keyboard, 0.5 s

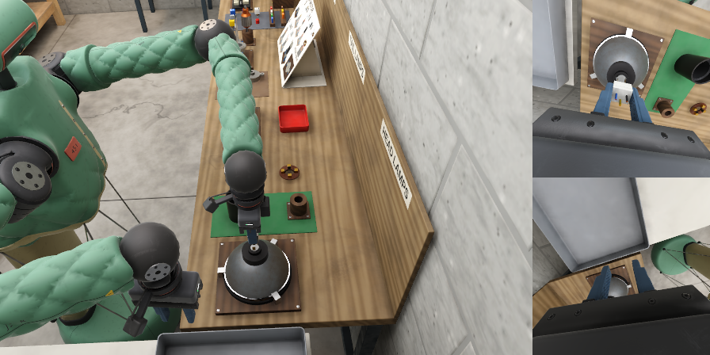R -197 710 341, 0 100 0, -100 0 8, 38. L -68 785 580, 0 100 0, -3 0 100, 29. Base. Camera 1782, -3 72 70, 100 4 0

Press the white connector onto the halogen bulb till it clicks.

L> d1 f29 x12
